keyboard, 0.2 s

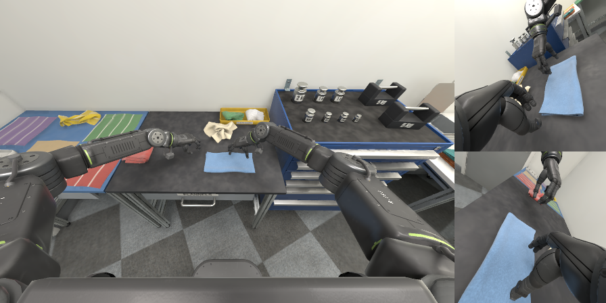R 57 582 466, -1 100 0, -95 -1 32, 75, tips 13 -5 105, 20 83 106, 5 83 105, -8 34 55, -18 33 50. L -153 540 455, 18 98 11, -77 21 -60, 22, tips 13 -22 104, 20 -57 105, 5 -57 105, -8 -34 55, -18 -33 50. Base. Head 0 50. Camera 1447, 0 77 64, 100 0 0

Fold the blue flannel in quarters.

R> a4 f7 s1 q5 x1 L> a5 r1 s5 i1 e4 l1 x1
